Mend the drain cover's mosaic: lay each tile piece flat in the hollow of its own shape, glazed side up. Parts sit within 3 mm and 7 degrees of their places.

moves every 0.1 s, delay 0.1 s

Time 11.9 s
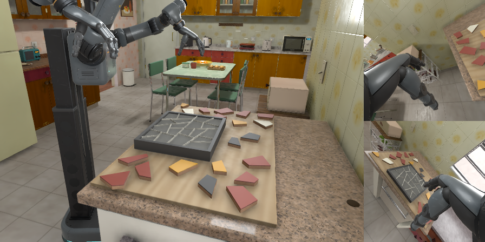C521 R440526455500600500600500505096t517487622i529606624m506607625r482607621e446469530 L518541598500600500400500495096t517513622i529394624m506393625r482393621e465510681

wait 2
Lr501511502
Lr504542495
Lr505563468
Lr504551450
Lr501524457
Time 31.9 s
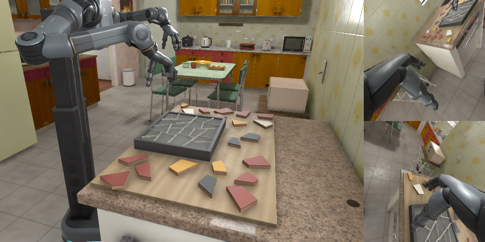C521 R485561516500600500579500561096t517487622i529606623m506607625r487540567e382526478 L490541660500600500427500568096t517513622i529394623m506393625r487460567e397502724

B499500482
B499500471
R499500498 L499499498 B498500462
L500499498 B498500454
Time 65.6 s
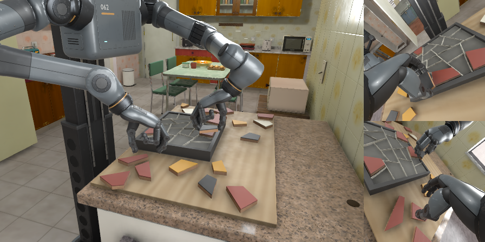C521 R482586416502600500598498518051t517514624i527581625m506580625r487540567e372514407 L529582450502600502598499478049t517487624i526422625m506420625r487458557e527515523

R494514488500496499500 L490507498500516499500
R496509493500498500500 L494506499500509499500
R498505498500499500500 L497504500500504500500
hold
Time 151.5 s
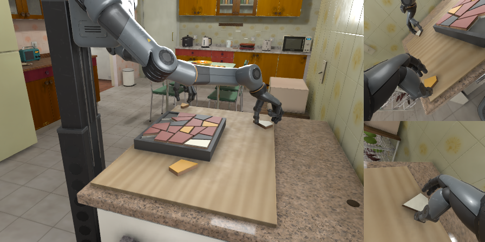C521 R594596503501600502598498522063t517507624i527586625m506586625r487540567e488535460 L510593560501600498409501542042t517483624i526424624m506424624r487460567e415535623

R500504500
R500503500t500506500i500496500m500495500
hold
Ri500496500m500495500
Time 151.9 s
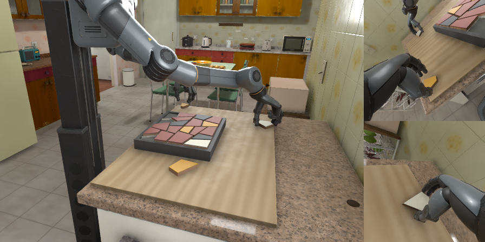C521 R594598503502600502598498522058t517509624i527584625m506584625r487540567e489534459 L510593559501600498409501542042t517483624i526424624m506424624r487460567e415535623

Rt500504500i500495500m500495500
Rt500504500i500495500m500495500
Ri500495500m500495500
Rt500499500i500499500m500499500
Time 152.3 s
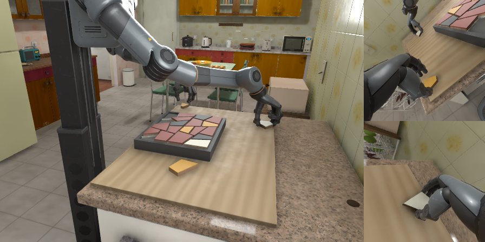C521 R594598503502600502598498522049t517513624i526579625m506578625r487540567e489534459 L510593559501600498409501542042t517483624i526424624m506424624r487460567e415535623

Rt500505499i500498499m500498499r500500499
Rt500511499i500496500m500496499r500500497
Rt501514498i500494499m500495498
R500497500m500494499r500500497
R500493500t501514498i499492499m500493498r500500497
R497487500499499500500m500493499r500500497
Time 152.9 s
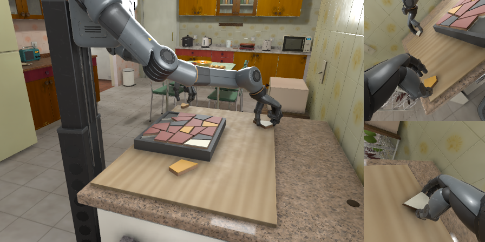C521 R594597503502600502598498522047t517515623i526579625m506578624r487540564e489534459 L510593559501600498409501542042t517483624i526424624m506424624r487460567e415535623

R493480499499497500500r500500497
R485475498500494501500r500500497
R473473497500489501500
R460476495500483502500r500501498
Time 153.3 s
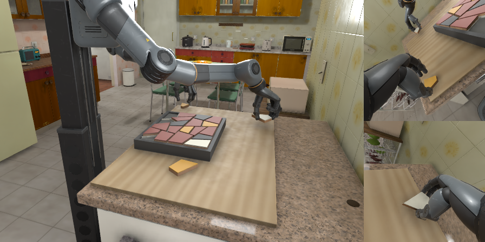C521 R591590503501600501596498526047t517515623i526578625m506577625r487540560e487535454 L510593560501600498409501542042t517483624i526424624m506424624r487460567e415535623

R449481494500478502500
R442487493500475502500e472499456
R439494493499474503500r500501499e472495457
R438499493499473503500
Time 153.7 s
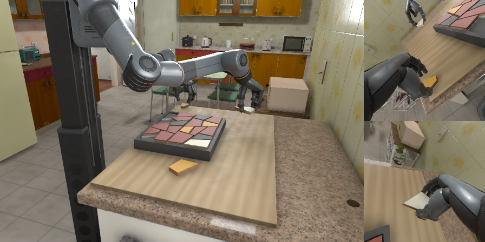C521 R570581500500600501584499554046t517515623i526578625m506577625r487541558e475537436 L510593559501600498409501542042t517483624i526424624m506424624r487460567e415535623

R439501493499474503500
R439500493499474503500
R438500493499473503500
R438500493499474503500
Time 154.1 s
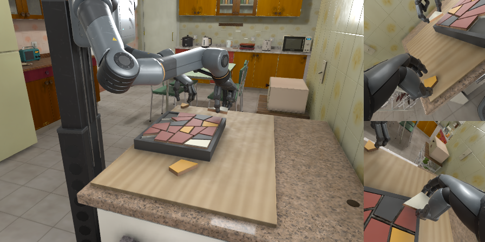C521 R540580497498600498553503585046t517515623i526578625m506577625r487542557e460531417 L510593559501600498409501542042t517483624i526424624m506424624r487460567e415535623

R439500493499474502500
R439501493498474502500
R439501493498474502500
R444503493499476502500
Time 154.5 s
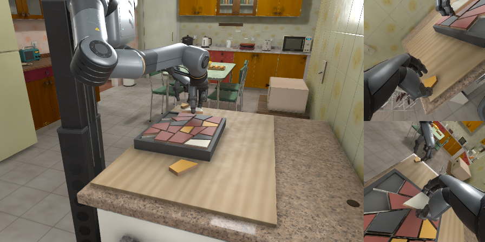C521 R517580494498600495522506597046t517515623i526578625m506577625r487542557e452525409 L510593559501600498409501542042t517483624i526424624m506424624r487460567e415535623

R451506494499479502500
R463509495499484501500
R476509497499490501500
R488506498500495501500
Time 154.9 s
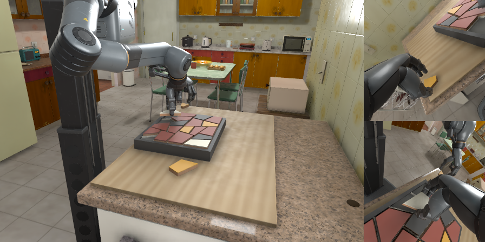C521 R496583491500600492491508599046t517515623i526578625m506577625r487542557e445518404 L510593559501600498409501542042t517483624i526424624m506424624r487460567e415535623

R496503500500498501500
hold
hold
hold
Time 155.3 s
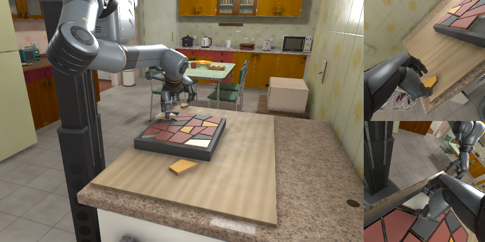C521 R492585491499600492486508599046t517515623i526578625m506577625r487542557e444518403 L510593559501600498409501542042t517483624i526424624m506424624r487460567e415535623

R499501498501499499500 L500502501500499500500
R498502497502499498500 L501505501
R499504498 L501507501
R500505499 L500509500
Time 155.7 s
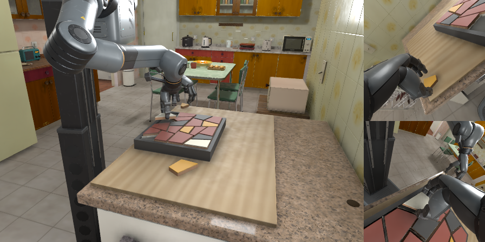C521 R492585490501600494485506599046t517515623i526578625m506577625r487542557e443517403 L510594560501600498409501542042t517483624i526424624m506424624r487460567e415535623

R500505500 L500509500
R500504501 L501508500
R500503501 L500506500
R500502500t501510499i500495500m500495499r500501499 L499504500t500497500i500502500m500503500
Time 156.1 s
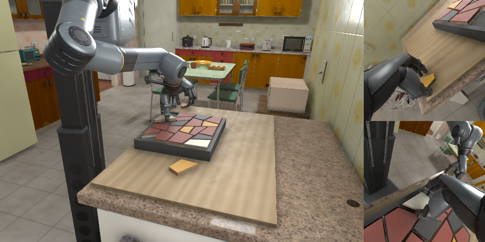C521 R492588491501600494485506599046t517515623i526578625m506577625r487542557e443518403 L510598560501600498409501542042t517483624i526424624m506424624r487460567e415536621

Rt500503500i500498500m500498500r500500499 Lt500494500i500504500m500505500
Rt500499500i500501500m500501500r500499500 L500500500i500504500m500505500
Rt500499500i500501500m500501500r500499501 Lt500495500i500504500m500505500
Rt500499500i500502500m500502500 Lt500496500i500504500m500505500
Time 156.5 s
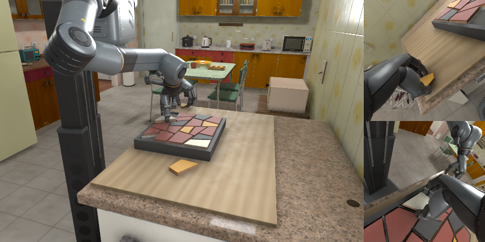C521 R492588490501600494485506599050t517513623i527580625m506579625r487542557e443518403 L510599560501600498409501542033t517477624i526428624m506428625r487460567e415536621

Rt500498500i500502500m500503500 Lt500501500i500504500m500499500
Rt500495500i500505500m500507500r500499504 Li500504500m500499500
Rr500499505 Li500504500
Rr500498506 Li500504500
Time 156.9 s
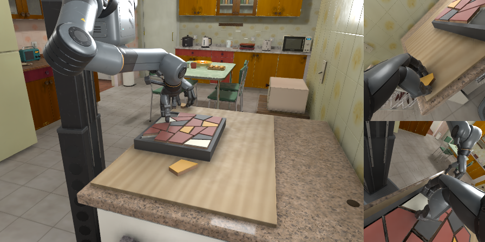C521 R492588490501600494485506599057t517510623i527583625m506583625r487541559e443518403 L510599560501600498409501542032t517478624i525433625m506428625r487460567e415536621

Rm500501500r500500505 Li500505500
Rr500500504 Li500505500
Lt500496499i500500499m500502499
Lt501491499i500501499m500504499r500500497
